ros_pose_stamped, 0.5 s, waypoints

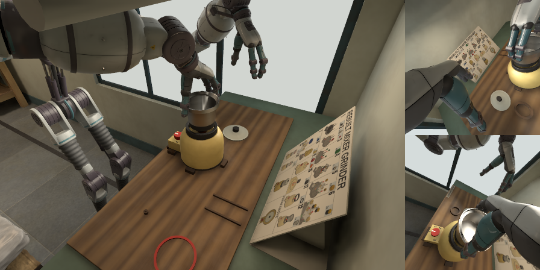R 686 35 251, -3 -5 -100, 17 98 -5, 109, tips 22 0 155, 29 133 149, 5 126 155. L 739 306 290, -1 0 -100, -87 49 1, 119, tips 22 14 152, 33 -128 154, 9 -130 154. Base. Camera 1026 -508 629, -40 67 -62, 87 50 -2
right_pose: {position: {x: 0.6855, y: 0.0354, z: 0.2513}, orientation: {x: -0.086, y: -0.996, z: 0.025, w: 0.011}}
right_gripper: {position: 0.1093}
right_thumb: {thumb_x: 0.0216, thumb_y: -0.0004, thumb_z: 0.1550}
right_index: {index_x: 0.0294, index_y: 0.1326, index_z: 0.1493}
right_middle: {middle_x: 0.0053, middle_y: 0.1260, middle_z: 0.1552}
left_pose: {position: {x: 0.7392, y: 0.3058, z: 0.2903}, orientation: {x: 0.505, y: -0.863, z: -0.003, w: 0.005}}
left_gripper: {position: 0.1190}
left_thumb: {thumb_x: 0.0216, thumb_y: 0.0138, thumb_z: 0.1519}
left_index: {index_x: 0.0334, index_y: -0.1284, index_z: 0.1542}
left_middle: {middle_x: 0.0090, middle_y: -0.1305, middle_z: 0.1542}
base: {forward: 0.0000, left: 0.0000, turn_left: 0.000}

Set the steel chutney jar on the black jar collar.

right_pose: {position: {x: 0.6838, y: 0.0281, z: 0.2454}, orientation: {x: -0.086, y: -0.996, z: 0.002, w: 0.010}}
right_gripper: {position: 0.0945}
right_thumb: {thumb_x: 0.0221, thumb_y: 0.0461, thumb_z: 0.1539}
right_index: {index_x: 0.0272, index_y: 0.1098, index_z: 0.1544}
right_middle: {middle_x: 0.0083, middle_y: 0.1040, middle_z: 0.1562}
left_pose: {position: {x: 0.7388, y: 0.3047, z: 0.2909}, orientation: {x: 0.505, y: -0.863, z: -0.003, w: 0.005}}
left_thumb: {thumb_x: 0.0215, thumb_y: 0.0138, thumb_z: 0.1520}
left_index: {index_x: 0.0335, index_y: -0.1305, index_z: 0.1538}
left_middle: {middle_x: 0.0089, middle_y: -0.1307, middle_z: 0.1542}
